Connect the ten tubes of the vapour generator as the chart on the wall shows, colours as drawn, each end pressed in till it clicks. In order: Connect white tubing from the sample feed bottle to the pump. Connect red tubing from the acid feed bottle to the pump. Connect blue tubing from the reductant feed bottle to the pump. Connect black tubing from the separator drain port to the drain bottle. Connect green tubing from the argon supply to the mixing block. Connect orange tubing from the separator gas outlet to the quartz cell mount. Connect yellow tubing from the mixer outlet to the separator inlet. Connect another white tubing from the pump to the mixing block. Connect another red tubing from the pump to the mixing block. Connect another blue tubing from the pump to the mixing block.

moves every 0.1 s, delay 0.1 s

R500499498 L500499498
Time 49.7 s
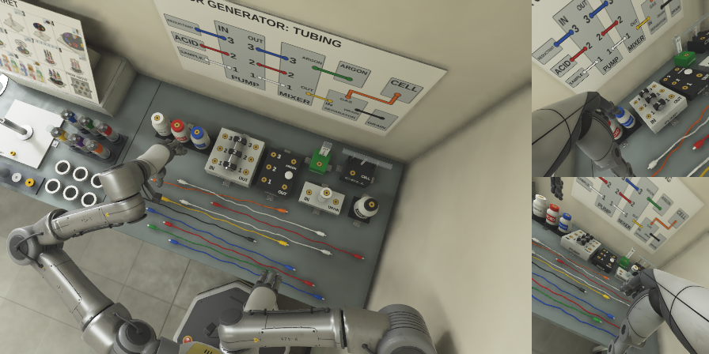C576 R502750228500600500545500589103t509490633i525612635m507613635r489613631e572675213 L436750320500600500455500411104t509510633i525388635m507387635r489387631e351736262

R500498498 L500498498
R501495499e501497500 L501494499e501497501
R501492499e501493501 L501490499e501493501
R501488498e501489501 L501487498e501489501
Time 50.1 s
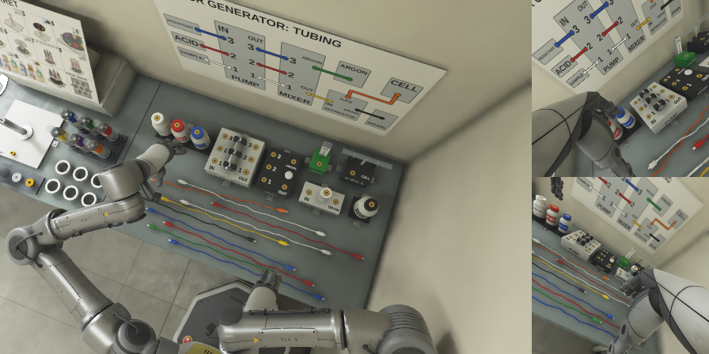C576 R502748228500600500545500589103t509490633i525612635m507613635r489613631e572673213 L436748320500600500455500411104t509510633i525388635m507387635r489387631e351734262

R500484498e501486501 L500484498e501486501
R500480499e501482500 L500480498e501482501
R500477499e501480500 L500476499e501479501
R501474498e502479498 L500473499e502478502
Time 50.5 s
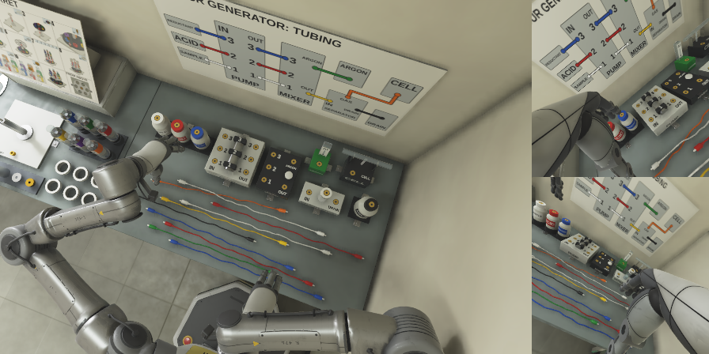C576 R502740228500600500545500589103t509490633i525612635m507613635r489613631e572665213 L436740320500600500455500411104t509510633i525388635m507387635r489387631e351726262

R501475498e502480499 L500474498e502479502
R501477498e501480500 L501477498e501480501
R500478499e500479500 L501477499e501479501
R500479499e500480501 L500479499e501480501
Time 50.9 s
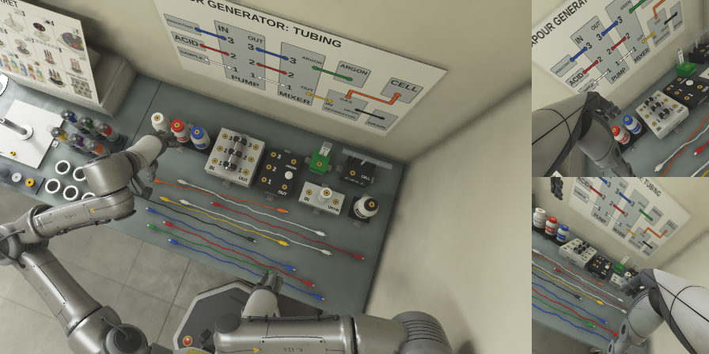C576 R502729228500600500545500589103t509490633i525612635m507613635r489613631e573656212 L436729320500600500455500411104t509510633i525388635m507387635r489387631e351716262

R500478498e501481501 L500477498e501480501
R500479498e501481501 L501478498e501481501
R501479498e501480500 L501478498e501480501
R501480499e501481501 L500479498e501481501
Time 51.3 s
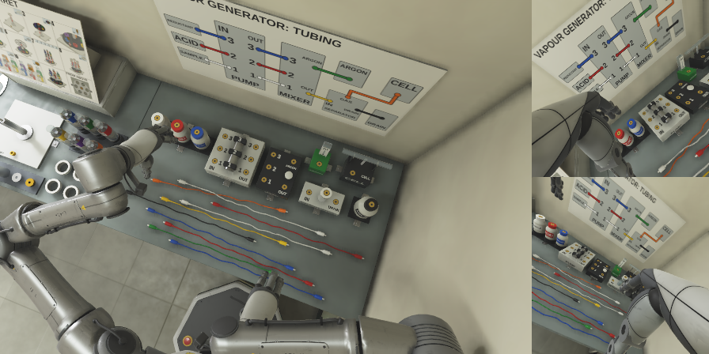C576 R502720228500600500545500589103t509490633i525612635m507613635r489613631e573646212 L436720320500600500455500411104t509510633i525388635m507387635r489387631e351707262

R500478499e501481501 L500478498e501480501
R500479498e501481501 L500479499e501481501
R501480498e501481501 L500479499e501481501
R501478498e501480501 L501478498e501480501
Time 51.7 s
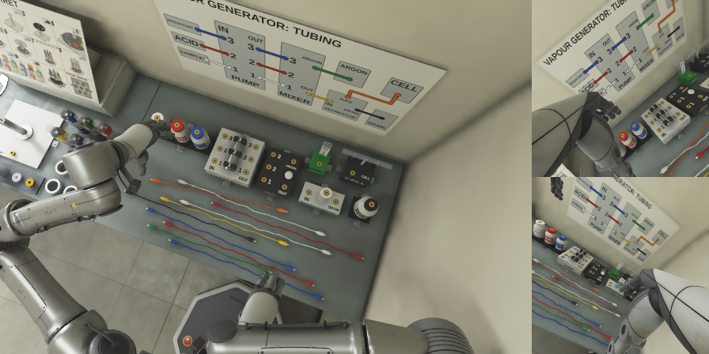C576 R502711228500600500545500589103t509490633i525612635m507613635r489613631e573638212 L435711320500600500455500411104t509510633i525388635m507387635r489387631e351698262

R500477498e501479500 L501476498e501479501
R500478498e501480500 L501477498e501480501
R500480498e501482501 L500479498e501482501
R501481499e501482501 L500480498e501483501
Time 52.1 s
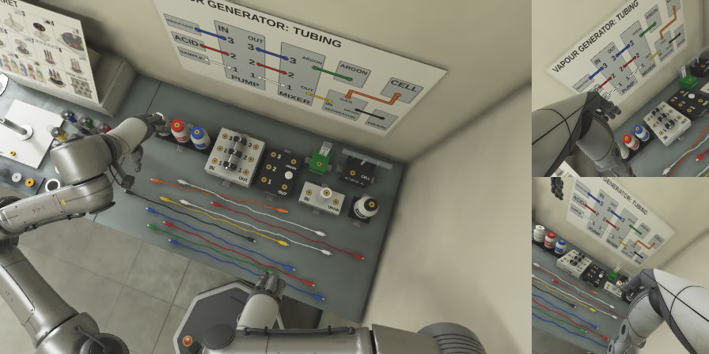C576 R502702228500600500545500589103t509490633i525612635m507613635r489613631e573628212 L436702320500600500455500411104t509510633i525388635m507387635r489387631e351688262

R501479499e501481501 L500479498e501481501
R501478498e501480501 L501478498e501480501
R500477498e501479500 L501476498e501479501
R500478498e501480500 L500477498e501480501
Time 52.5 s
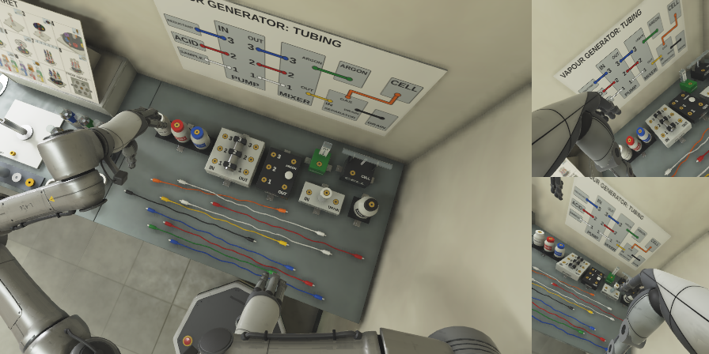C576 R502693228500600500545500589103t509490633i525612635m507613635r489613631e573619212 L436693320500600500455500411104t509510633i525388635m507387635r489387631e351679262

R500479498e501481501 L500478498e501481501
R501479498e501481501 L500479499e501481501
R501479498e501481501 L501479499e501480501
R501479498e501481501 L501478498e501480501
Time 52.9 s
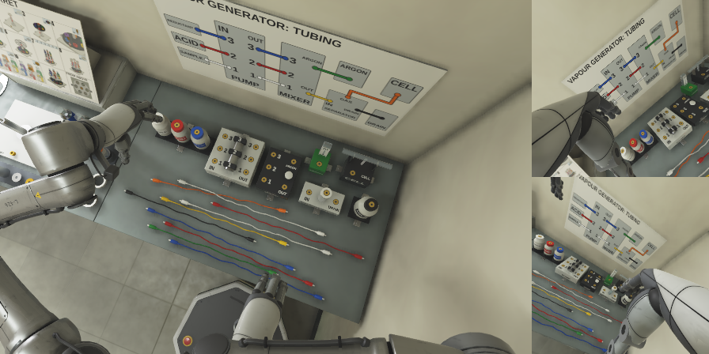C576 R502684228500600500545500589103t509490633i525612635m507613635r489613631e573610212 L436684320500600500455500411104t509510633i525388635m507387635r489387631e351670262

R500478498e501480500 L501477498e501480501
R500479498e501481500 L500478498e501481501
R500481498e501483501 L500480498e501483501
R501483498e500484502 L500483498e501484501
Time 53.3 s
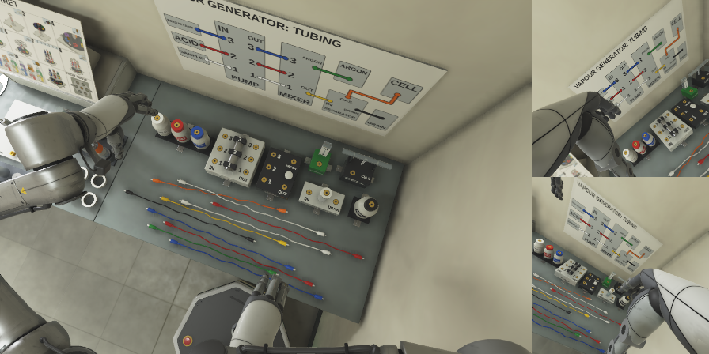C576 R502675228500600500545500589103t509490633i525612635m507613635r489613631e572601212 L436675320500600500455500411104t509510633i525388635m507387635r489387631e351661262

R501487499e500485504 L501487498e500486500
R501491499e500491503 L501491498
R500495498 L500494498
L500497498
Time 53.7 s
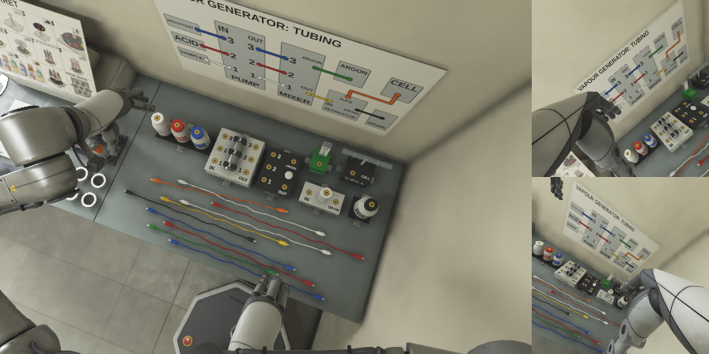C576 R502671228500600500545500589103t509490633i525612635m507613635r489613631e572597213 L436671320500600500455500411104t509510633i525388635m507387635r489387631e350657262

hold
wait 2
Li498500500m499509500r500503500
Li496500500m498532493r499526500
Li493500500m499556471r499558481
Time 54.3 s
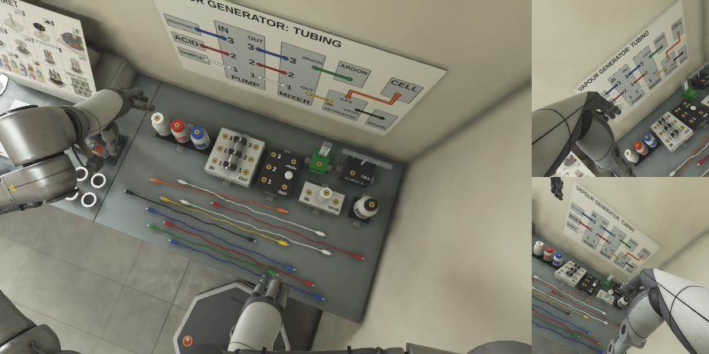C576 R502671228500600500545500589103t509490633i525612635m507613635r489613631e572596213 L435671320500600500455500411104t509510633i524387635m506393635r489389631e350657262

Li493500500m501551453r500563454
Lm502531455r501539446
Lr502513463
Lm500503490r501502486
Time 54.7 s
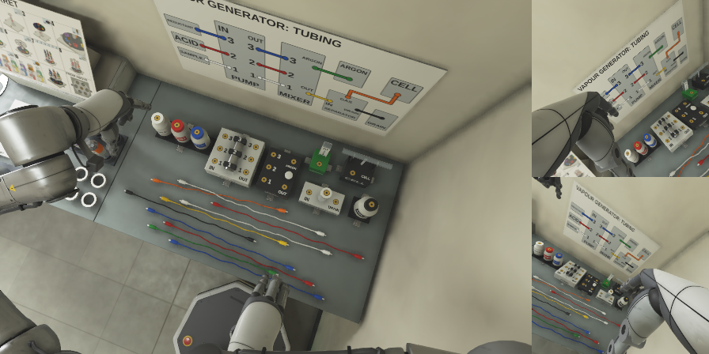C576 R502671228500600500545500589103t509490633i525612635m507613635r489613631e572596213 L435671320500600500455500411074t509510633i516388634m506452586r488456582e350657262

Lr501501493
Lm500500498r500500495
Ri499500500m500498500
Ri497500500m499479498r500489501
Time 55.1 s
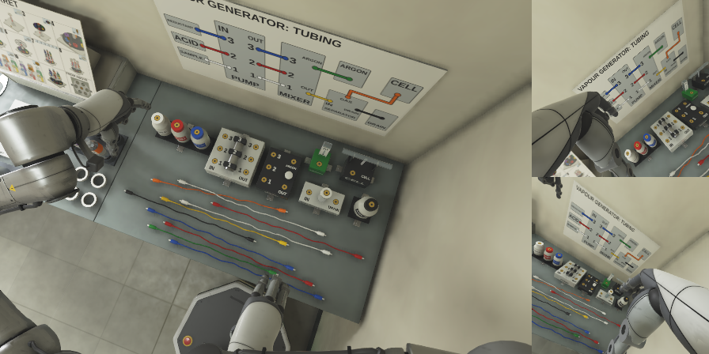C576 R502671228500600500545500589103t509490633i525612635m507613635r489613631e572596213 L435671320500600500455500411073t509510633i516388634m506453580r489457572e350657262

Ri494500500m498453484r499455493
Ri493500499m500441458r499437468
Rm501458454r500446443
Rm502482467r501475449
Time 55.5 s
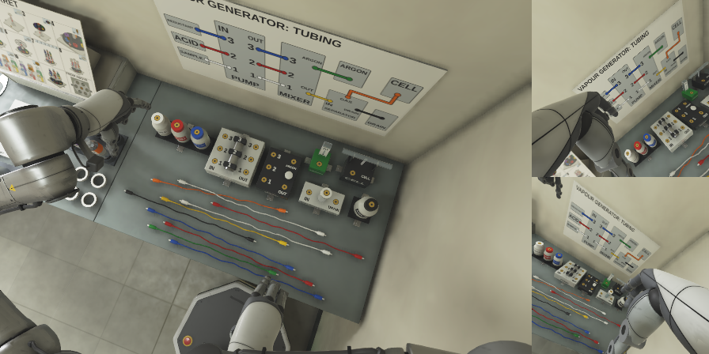C576 R502671228500600500545500589077t509490633i518612634m505555607r488556612e572596213 L435671320500600500455500411074t509510633i516388634m506453580r489457571e350657262

Rm501496486r501494476
Rm500499493r501499493
Rm500500495r501500497
hold
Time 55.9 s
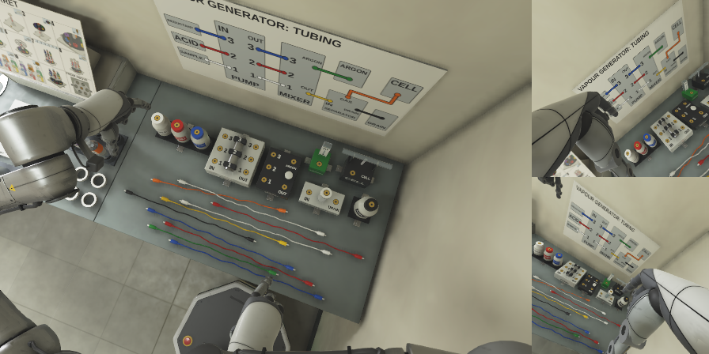C576 R502671228500600500545500589073t509490633i517612634m507547583r489542574e572596213 L435671320500600500455500411074t509510633i516388634m506453580r489457571e350657262

Rr500501498
hold
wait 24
R501505498t500504501i499493502 L501504498t500496501i500507502
R501510498t501507501i499489502 L501509498t501493501i500510502
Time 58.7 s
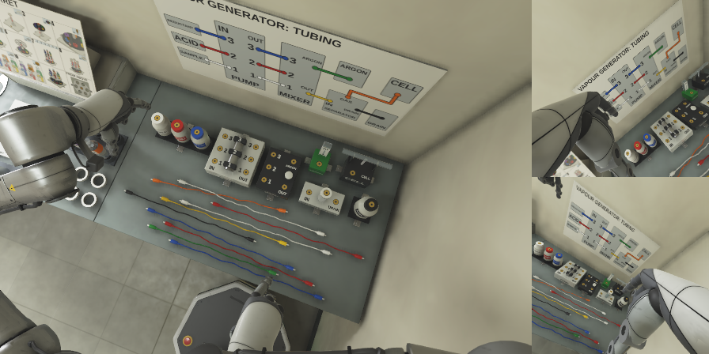C576 R502671228500600500545500589073t509490633i517612634m507547581r489543571e572597214 L436671320500600500455500411073t509510633i516388634m506453580r489457571e350657262

R500508498t502510500i500487501 L500508498t501490501i500512501
Rt502510500i500488500 Lt502490500i500511500
Rt501510500i500490500 Lt502491500i500510500
Rt502510500i500491500 Lt502491500i500510500
